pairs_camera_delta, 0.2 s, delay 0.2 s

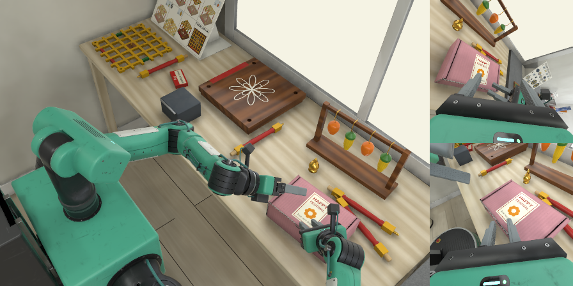R 265 232 1168, -18 -14 97, 97 -18 15, 25. L 207 131 1129, 88 20 42, 44 -6 -90, 88. Base. Camera 1894, 0 -67 -75

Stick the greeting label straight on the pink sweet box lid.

R: position x=-1 y=+70 z=-46 rotation rx=-0.3 ry=-0.5 rz=-0.5 grip=+62 | L: position x=+0 y=+0 z=+0 rotation rx=+0.0 ry=-0.1 rz=+0.0 | base forward=+0 left=+0 turn_left=+0.0
